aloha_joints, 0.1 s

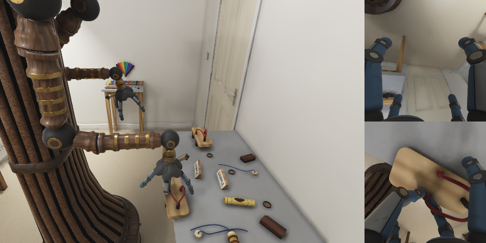R joints 15 -10 -15 101 -2 -91 104, 460 -219 40, 0 0 -100, -25 -97 0, 9, tips 0 -13 178, 116 0 177, 1 16 178, -126 0 173. L joints -8 -51 21 140 2 -76 -32, 239 425 190, 23 25 -94, -87 48 -8, 195, tips 0 110 179, 110 0 179, 0 -110 179, -110 0 179. Torso joints 605. Base. Camera 380 -902 757, 16 88 -45, 99 -15 6
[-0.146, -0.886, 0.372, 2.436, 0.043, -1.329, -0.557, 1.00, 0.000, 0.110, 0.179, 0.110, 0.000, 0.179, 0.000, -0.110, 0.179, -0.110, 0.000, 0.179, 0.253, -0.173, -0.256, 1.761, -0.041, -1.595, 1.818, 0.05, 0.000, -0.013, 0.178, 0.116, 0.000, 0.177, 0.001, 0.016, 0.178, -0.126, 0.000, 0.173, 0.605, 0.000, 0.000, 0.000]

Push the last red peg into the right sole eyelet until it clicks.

[-0.146, -0.886, 0.372, 2.436, 0.043, -1.329, -0.557, 1.00, 0.000, 0.110, 0.179, 0.110, 0.000, 0.179, 0.000, -0.110, 0.179, -0.110, 0.000, 0.179, 0.253, -0.174, -0.256, 1.760, -0.041, -1.594, 1.817, 0.00, 0.000, -0.012, 0.177, 0.116, 0.000, 0.177, 0.001, 0.013, 0.177, -0.127, 0.000, 0.173, 0.605, 0.000, 0.000, 0.000]
